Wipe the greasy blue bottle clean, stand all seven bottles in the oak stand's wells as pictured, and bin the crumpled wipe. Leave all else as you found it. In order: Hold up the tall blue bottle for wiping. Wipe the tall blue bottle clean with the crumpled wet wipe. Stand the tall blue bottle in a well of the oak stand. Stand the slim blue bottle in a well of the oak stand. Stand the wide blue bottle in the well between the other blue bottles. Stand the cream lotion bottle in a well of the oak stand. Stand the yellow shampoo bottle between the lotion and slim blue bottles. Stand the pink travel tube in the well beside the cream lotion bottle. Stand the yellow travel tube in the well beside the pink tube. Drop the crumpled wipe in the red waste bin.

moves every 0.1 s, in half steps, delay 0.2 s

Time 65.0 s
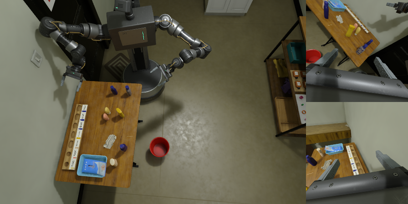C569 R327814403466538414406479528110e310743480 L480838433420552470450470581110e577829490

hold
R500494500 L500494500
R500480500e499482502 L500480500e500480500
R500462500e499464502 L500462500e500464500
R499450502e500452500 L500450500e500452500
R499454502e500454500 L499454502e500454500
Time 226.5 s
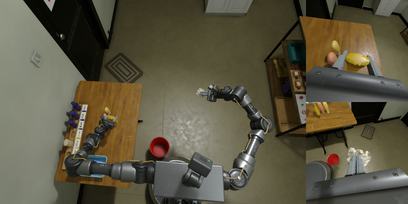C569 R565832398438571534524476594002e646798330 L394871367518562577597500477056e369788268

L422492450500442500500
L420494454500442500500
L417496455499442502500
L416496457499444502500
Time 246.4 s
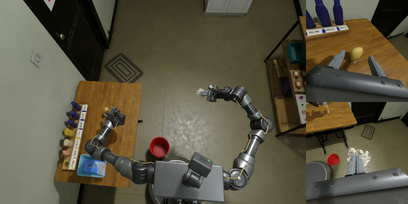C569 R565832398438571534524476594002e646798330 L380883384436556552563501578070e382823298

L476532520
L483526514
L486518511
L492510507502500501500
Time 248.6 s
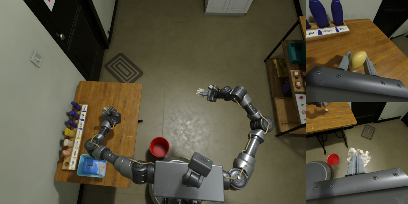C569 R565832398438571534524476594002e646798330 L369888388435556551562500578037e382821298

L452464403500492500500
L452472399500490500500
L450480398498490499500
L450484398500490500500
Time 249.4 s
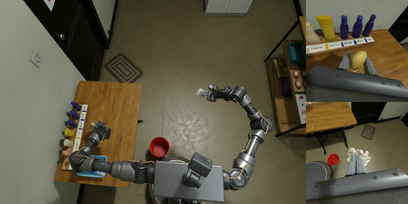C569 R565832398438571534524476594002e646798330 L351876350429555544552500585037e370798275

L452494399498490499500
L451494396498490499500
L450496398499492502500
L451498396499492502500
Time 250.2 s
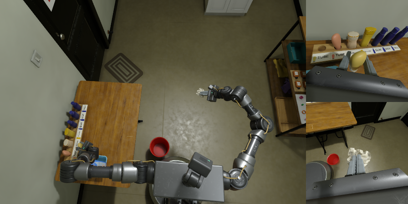C569 R565832398438571534524476594002e646798330 L332874309424556534541500591037e370773260

L451508396500492500500
L454512399500490500500
L456518409499492502500
L465524424500492500500
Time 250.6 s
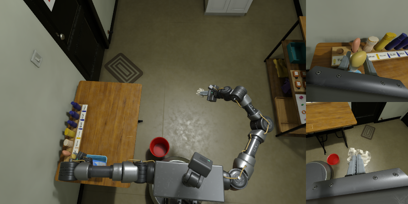C569 R565832398438571534524476594002e646798330 L322875288423556530536500593037e371769260

L476526447
L486526467
L494518484
L498508495
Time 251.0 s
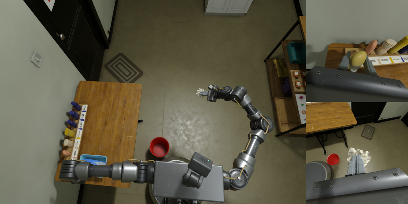C569 R565832398438571534524476594002e646798330 L316880275421556527532500595037e370774261

hold
hold
hold
L500500500
hold
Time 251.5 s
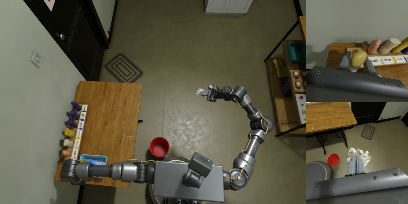C569 R565832398438571534524476594002e646798330 L315882273421556527532500595037e370777261

hold
L485500504
L469500510
L450500519
L439502522
L433502522
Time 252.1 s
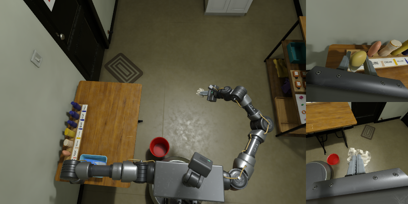C569 R565832398438571534524476594002e646798330 L311882274421556527532500595037e369777261

L437504522
L453512516
L471520511
L487528505
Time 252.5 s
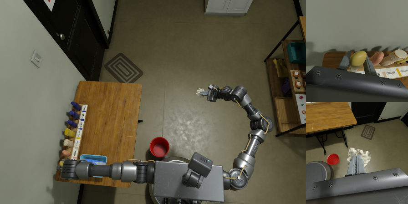C569 R565832398438571534524476594002e646798330 L298883279421556527532500595037e369780262

L495530502
L500532500
L501528498
L501524498
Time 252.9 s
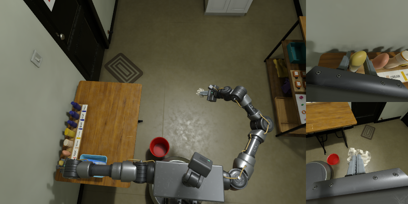C569 R565832398438571534524476594002e646798330 L295888280421556527532500595037e369786263

L501520498
L500514500
hold
hold
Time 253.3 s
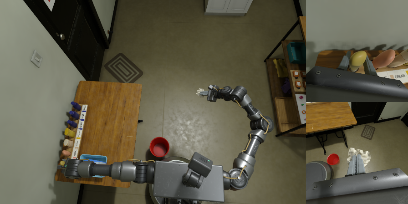C569 R565832398438571534524476594002e646798330 L296893280421556527532500595037e368791264

L502500501500500500519
hold
L500500500
hold
hold
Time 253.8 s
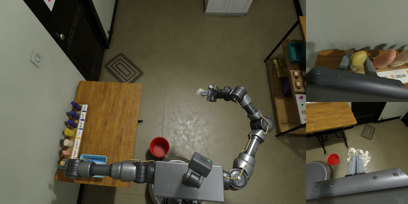C569 R565832398438571534524476594002e646798330 L296893280421556526532500595041e368792264

hold
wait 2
R491512491 L510484498
R480526482 L520466494
R464544468498500499500 L534440489
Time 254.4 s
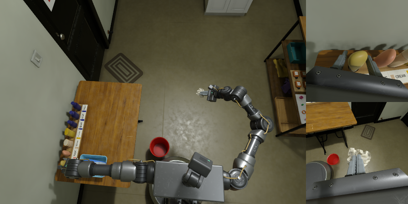C569 R565832398438571534524476594002e646798330 L296893280421556526532500595056e368792264

R455556459497500501500 L543424489e506418477
R444568450496500500500 L550410501502502501500
R439574445493500501500 L553406520502504501500
R436576444493500501500 L552404540500508500500
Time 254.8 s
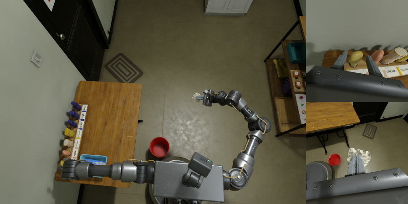C569 R558841392438571533524477594002e645804329 L303881278421555526532501595056e369780262

R437578445493500501500 L550408554500508500500
R437576445494500499500 L547412566502508501500
R436576444494500499500 L544414571502508501500
R436576444494498499500 L542416572500508500500
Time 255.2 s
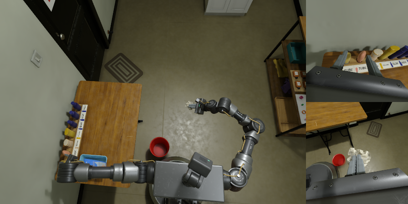C569 R547855382438572530524481595002e641815330 L312865284422555529535500594056e373761258

R437576445495500502500 L542416572499508502500
R439574445495500502500 L543418573501508503500
R437576445494500499500 L543418573502508501500
R437576445494500499500 L542418572502510501500
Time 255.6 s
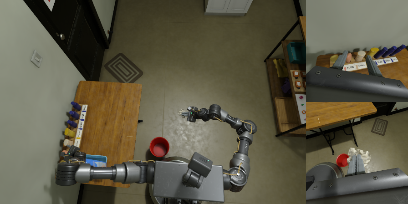C569 R532872370438573527524486596002e634826330 L321846300423554534541501591056e380746256

R436576444494500499500 L541418574502510501500
R437576445494500499500 L543418573500510500500
R437576445494500499500 L546416572500510500500
R439576445495500502500 L545416569502510501500e540456503
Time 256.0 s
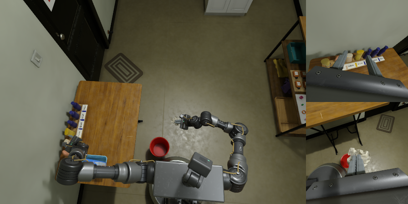C569 R519887359438575523524490597002e624838328 L330830315425553540547500588056e388734259

R437576445495500502500 L547416570502510501500e523476478
R436576444495500502500 L546414568501512503500e510492460
R437574445494500499500 L543414564501514503500e501502461
R439576445494500499500 L545414565502514501500e493510464
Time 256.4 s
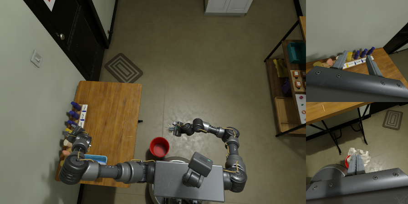C569 R507902348438576520524494597002e614850323 L339813329428552545553500585056e396725260

R439576445494500499500 L547412566502516501500e487516470
R444572450496500500500 L546418559501516503500e483518479
R453562458496500500500 L539428549501514503500e484520488
R466548469 L529444538502510501500e483520494
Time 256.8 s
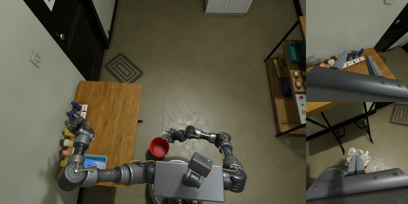C569 R494918337438577517524498597002e602859317 L348795342432551552561500579056e395726253

R479534479 L520464524502508501500e492510498
R489518490 L511480514e497502501
R495508496 L506490507
hold
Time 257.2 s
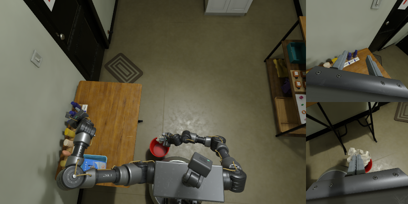C569 R488927331438577516524500597002e595864312 L354786349435550557566500575056e392729251

hold
R500500500
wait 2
R500502500 L501502498
R500508500e502508501 L500506500e500506500
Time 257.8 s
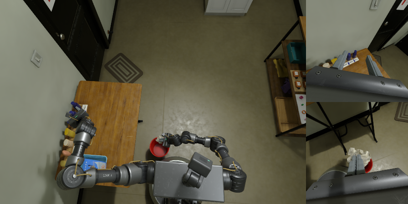C569 R488927331438577516524500597002e594865311 L354785349435550558567500575056e392729251

R501516498e502516501 L500514500e502514501
R503524499e502526501 L500524500e502524501
R502530501e502532501 L502532501e500532500
R500540500e500540500 L500540500e500540500
